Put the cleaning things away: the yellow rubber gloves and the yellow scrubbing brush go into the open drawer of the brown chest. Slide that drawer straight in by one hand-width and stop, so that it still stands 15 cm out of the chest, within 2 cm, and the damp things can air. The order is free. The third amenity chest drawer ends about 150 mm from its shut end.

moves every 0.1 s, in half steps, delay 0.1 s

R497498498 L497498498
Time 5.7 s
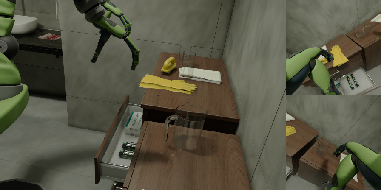C528 R483582452500600500598500482118t515472641i523610644m506610644e389508390 L471590574500600500402500518118t515527641i523390644m506390644e365501545

Lt500501499i500498499
Lt500507496i500491495m500495497
Lt500515491i500483489m500488493
Lt500517488i500483487m500486490
Lt500515488i500487490m500486489
Lt500509492i500492494m500490492
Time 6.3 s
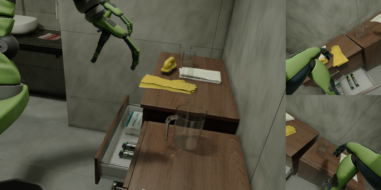C528 R483582452500600500598500482118t515472641i523610644m506610644e389508390 L471590574500600500402500518118t515542632i523374633m506379637e365501545

Li500496497m500491494
hold
hold
L504496498500498500500
L511494495500492500500
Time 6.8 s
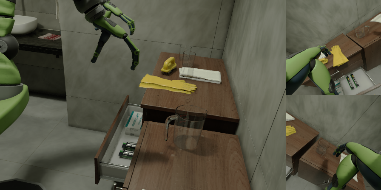C528 R483582452500600500598500482118t515472641i523610644m506610644e389508390 L471590574500600500402500518118t515550625i523366627m506366627e365501545

L527490492500484500500
L547486489501472498500
L564484486500464500500
L576482485501456498500
L582482484501452498500
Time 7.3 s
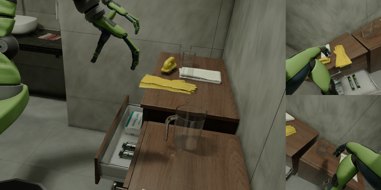C528 R483582452500600500598500482118t515472641i523610644m506610644e389508390 L478588573499600500400499504118t515550625i523366627m506366627e368502545

L586484482501452498500
L587486480501450498500
L586492482501450498500
L586498482501450498500
L585506484501450498500
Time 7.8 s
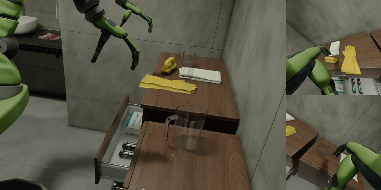C528 R483582452500600500598500482118t515472641i523610644m506610644e389508390 L496586569499600500405499470118t515550625i523366627m506366627e381504547

L586514482501450498500
L586522482501450498500
L586532482501450498500
L586544482502452497500
L585560484501452498500
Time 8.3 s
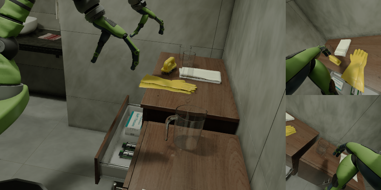C528 R483582452500600500598500482118t515472641i523610644m506610644e389508390 L514590566499600499422499438118t515550625i523366627m506365627e400510545

L583576483501452498500
L580592483503452500500
L576608482503456500500
L569618485503460500500
L565624484501464498500
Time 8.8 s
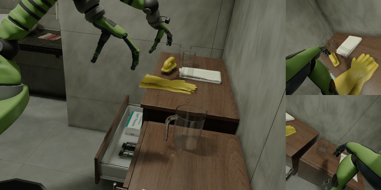C528 R483582452500600500598500482118t515472641i523610644m506610644e389508390 L532607563499600500448499415118t515550625i523366627m506365627e425523538

L558622487501466498500
L554616489501468498500
L544596489501474498500
L530572492501482498500
L516542494501488498500e531552495
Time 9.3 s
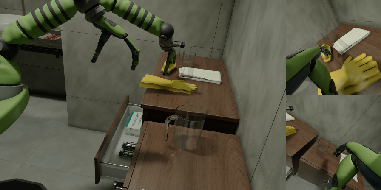C528 R483582452500600500598500482118t515472641i523610644m506610644e389508390 L545632560499600500470500404118t515550625i523366627m506365627e445545530

L507518497
hold
hold
hold
hold
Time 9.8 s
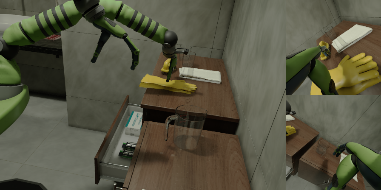C528 R483582452500600500598500482118t515472641i523610644m506610644e389508390 L548638560500600500475500403118t515550625i523366627m506365627e448551530

hold
L497496498
L495494497
hold
hold
L497496498
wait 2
L497504498
L496514499
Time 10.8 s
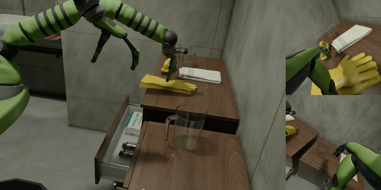C528 R483582452500600500598500482118t515472641i523610644m506610644e389508390 L547637560500600500475500403118t515550625i523366627m506365627e448550530

L496534499
L496550499
L498558499
L498556499
L498546499500502500500
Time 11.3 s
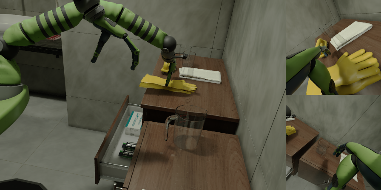C528 R483582452500600500598500482118t515472641i523610644m506610644e389508390 L547645560500600500475500403118t515550625i523366627m506365627e450553529

L496532499
L496518499
hold
hold
hold
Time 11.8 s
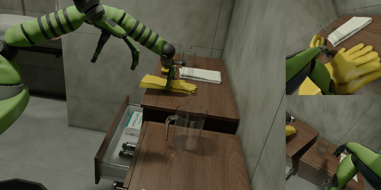C528 R483582452500600500598500482118t515472641i523610644m506610644e389508390 L547652560500600500475500403118t515550625i523366627m506365627e451556529

hold
Lt500495505i500505505m500505505
hold
Li500506505m500506505
Lt500498502i500506505m500507505
Li500506504m500508504
